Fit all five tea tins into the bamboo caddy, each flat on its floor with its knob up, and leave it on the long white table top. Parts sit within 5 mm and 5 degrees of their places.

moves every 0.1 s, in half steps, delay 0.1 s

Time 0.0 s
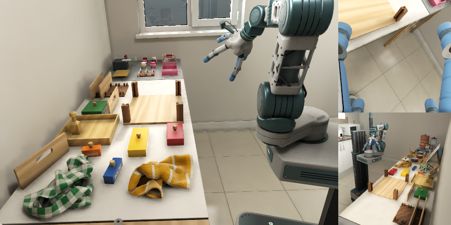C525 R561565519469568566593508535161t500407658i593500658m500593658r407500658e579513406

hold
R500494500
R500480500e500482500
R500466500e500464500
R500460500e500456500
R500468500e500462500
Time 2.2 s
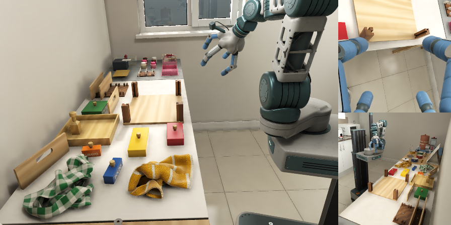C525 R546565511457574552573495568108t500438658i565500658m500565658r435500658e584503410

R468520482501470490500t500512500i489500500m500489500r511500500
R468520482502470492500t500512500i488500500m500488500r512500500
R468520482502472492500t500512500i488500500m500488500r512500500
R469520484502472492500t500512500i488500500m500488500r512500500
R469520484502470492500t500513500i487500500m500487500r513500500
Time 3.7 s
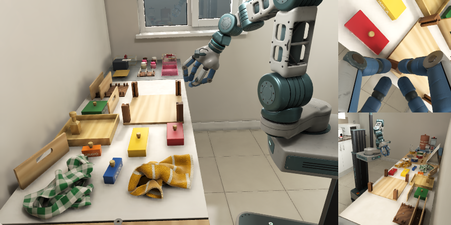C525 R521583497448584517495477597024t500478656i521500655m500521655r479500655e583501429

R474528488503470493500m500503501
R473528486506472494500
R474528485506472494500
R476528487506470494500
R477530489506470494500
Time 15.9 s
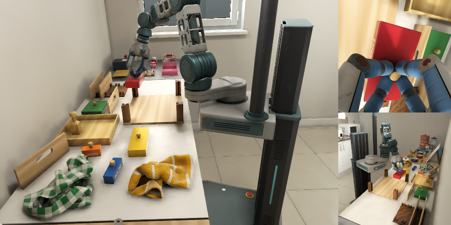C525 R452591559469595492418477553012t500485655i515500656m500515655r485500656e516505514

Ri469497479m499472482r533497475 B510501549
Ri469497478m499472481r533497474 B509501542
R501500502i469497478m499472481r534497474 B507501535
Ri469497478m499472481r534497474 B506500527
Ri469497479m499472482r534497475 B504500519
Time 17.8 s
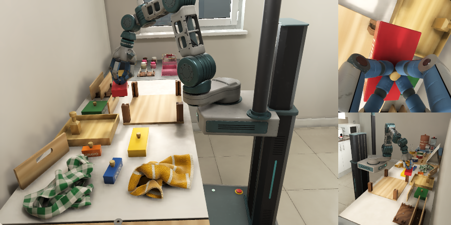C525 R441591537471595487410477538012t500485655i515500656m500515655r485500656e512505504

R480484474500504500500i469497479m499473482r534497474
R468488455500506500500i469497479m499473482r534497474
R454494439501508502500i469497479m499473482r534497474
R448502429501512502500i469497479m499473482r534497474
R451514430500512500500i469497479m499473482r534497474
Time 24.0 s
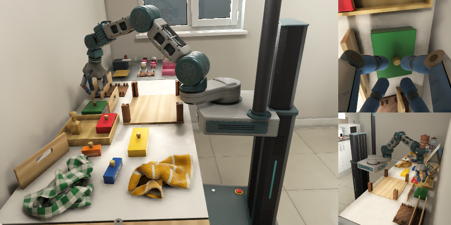C525 R402610559481596519440473575034t500474657i526500657m500526658r474500657e474526517

R485532526506510498500
R495524509
R499512503
R501504502500500500500
hold
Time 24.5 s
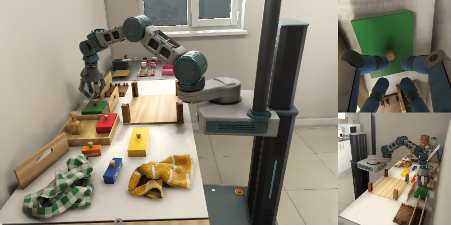C525 R399616564484596523444472578034t500474657i526500657m500526658r474500657e470532519

hold
R499512498
R498526496
R498538496
R499542498
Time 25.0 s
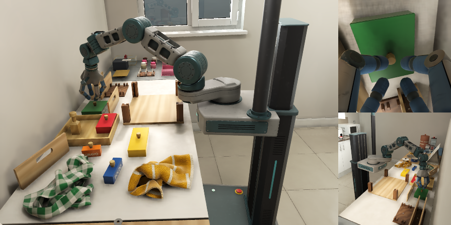C525 R399622564484596523444473578034t500474657i526500657m500526658r474500657e469534519

R500536500
R500526500
R500518500
R500512500
hold
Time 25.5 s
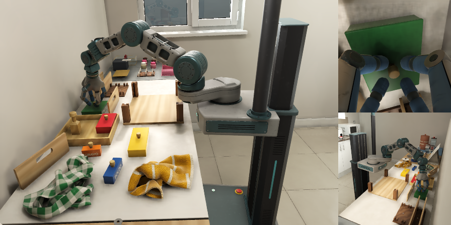C525 R399628564484596523444472578033t500474657i526500657m500526658r474500657e468536520

hold
Rt500505500i495500500m500494500r506500500
Rt500511501i489500501m500488500r512500500
R501502502i489500501m500488500r512500500
Rt500503499i495500498m500494498r505500498
Rt500509494i485500491m500483491r516500491
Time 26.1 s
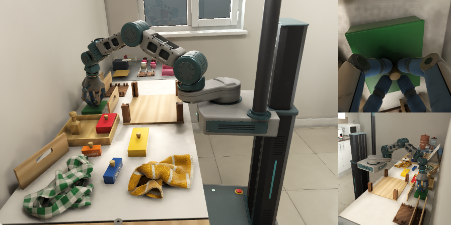C525 R399628564484596523444472578016t500483658i517500658m500518659r483500658e468536520

Rt500517489i475500483m500473482r526500483
R500498500t500520488i472500482m500470480r529500481
R500492500497502499500t500521488i470500480m500468478r531500479
R500486500494502496500t500521487m500467477r531500478
R498474501491500495500i470500480r532500478
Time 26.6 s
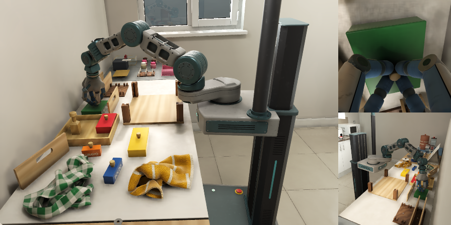C525 R399628564485597521444474579012t500485656i515500656m500516656r485500656e468536521

R498466501491500495500t500516491i477500486m500474483r525500484
R501464502494500496500t500515492i478500487m500475484r524500485
R500470500t500517490i475500484m500472481r527500482
R500482500t500519488i472500481m500469478r530500479
Rt500521488i470500480m500467477r532500478
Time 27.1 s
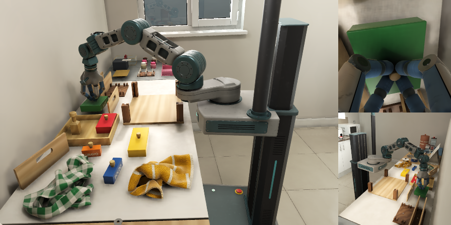C525 R399620564488598516444480580012t500485656i515500656m500516656r485500656e468534523

hold
Rt500520488
R500496500
R500490500500494500500
R500482500500488500500
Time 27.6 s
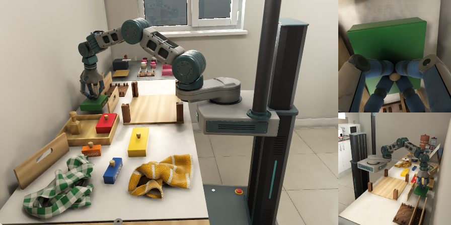C525 R399619564488598516442480579012t500485656i515500656m500515656r485500656e468534523

R502472499500482500500
R501462497500474500500
R502456495500468500500
R501452493501466502500
R500454489501464502500
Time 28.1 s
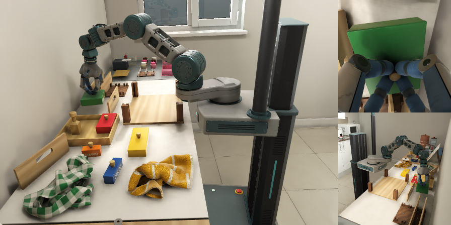C525 R399609563484598513425479562012t500485656i515500656m500515656r485500656e472528523

R500456485500464500500
R500460480500466500500
R501462476500466500500
R501466471500464500500e513490490
R499472468500464500500
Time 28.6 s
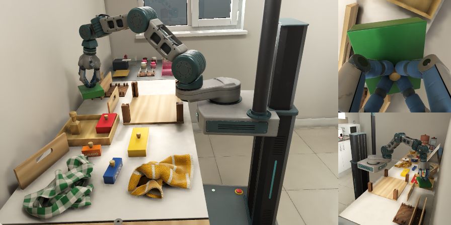C525 R399599557480598508408479534012t500485656i515500656m500515656r485500656e476523521

R500478463500464500500
R500480463501464502500
R499486461501466502500
R500490459500466500500
R497494458498464501500i471499480m500467476r532499477
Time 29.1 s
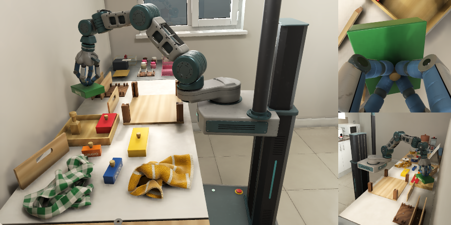C525 R398595546478598501403478502012t500485656i515500656m500515656r485500656e479520518

R497496458498464501500
R500498459500464500500
R499498457500464500500
R498498455498464501500
R498500455498464501500i471499481r532499477
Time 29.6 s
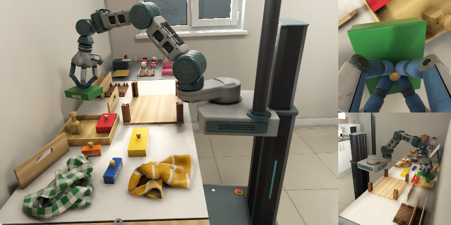C525 R398594534478597493408477469012t500485656i515500656m500515656r485500656e479519516

R500502454498466501500
R500502454500466500500
R500504459500468500500
R500508463498472501500i471499481r532499477
R501512476498480501500i471499481r532499477
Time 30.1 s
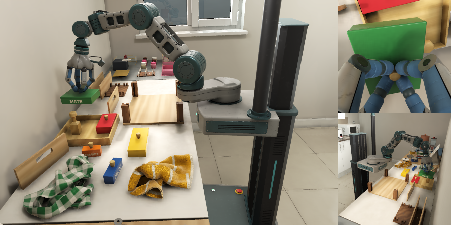C525 R398596522481597487421477443012t500485656i515500656m500515656r485500656e478520514

R499510487500486500500i471499481r532499477
R499506494i471499481r532499477
Ri471499481r532499477
Ri471499481r532499477
Ri471498481r532499477
R501500502i471498481r532499477
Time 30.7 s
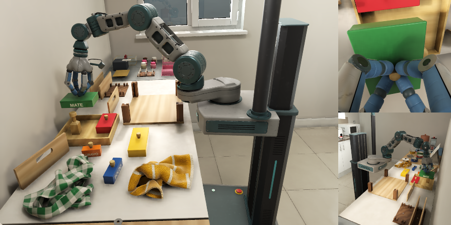C525 R397597520482597485425477438012t500485656i515500656m500515656r485500656e477520514

R501512502i472498481r532498477
R500528500i472498481m499466475r532498477
R500546500i472498481m499466475r532498477
R500556500i472498481m499466475r532498477
R500556500502500499500i472498481m499466475r532498477e488522492
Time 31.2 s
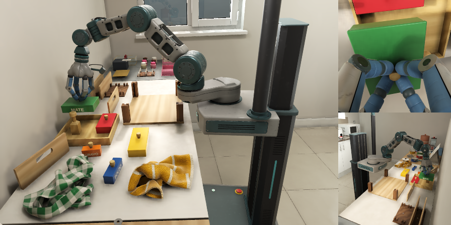C525 R397607521482597485425477438012t500485656i515500656m500515656r485500656e475523514

R502552499i472498481m499466475r532498477
R502542499i472498481m499466475r532498477
R501534502i472498481m499466475r532498477
R501528502i472498481m499466475r532498477
R500526500i472498482m499466475r532498477
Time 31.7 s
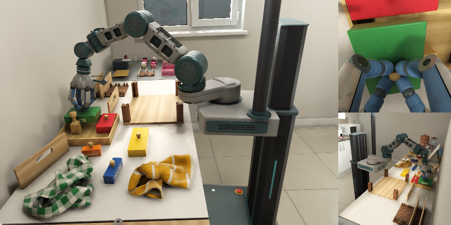C525 R397618521482597486425477438012t500485656i515500656m500515656r485500656e473527513

R500524500i472498482m499466475r532498477
R500524500i472498482m499466475r532498477
R500522500i472498482m499466475r532498477
R498518501i472498482m499466475r532498477
R498514501i472498482m499466475r532498477
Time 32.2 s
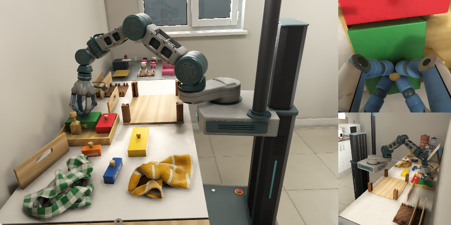C525 R397624521482597486425477438012t500485656i515500656m500515656r485500656e471530513

R500512500i472498482m499466475r532498477
Ri472498482m499466475r532498477
Ri472498482m499466475r532498477
Ri472498482m499466475r532498477
Ri472498482m499466475r532498477
R500500500t500515491i478498487m499473482r525498483
Rt500505497i492499496m500490495r509499495
Rt500499500i501500500m500501500r499500500
Rt500497500i503500500m500503500r497500500
R500500500t500497500i503500500m500503500r497500500
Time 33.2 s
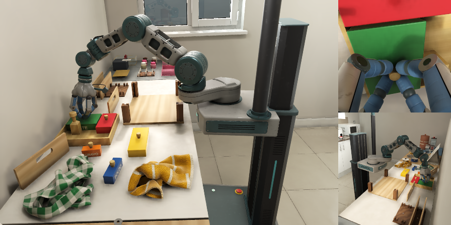C525 R397626521482597486425477438018t500481656i518500656m500518657r482500656e471530513

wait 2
Rt500498500i502500500m500503500r498500500
R500498500t500494501i507500501m500507501r494500501
R500494500t500494501r493500501
R500490500
hold
Rt500499500i502500500m500501500
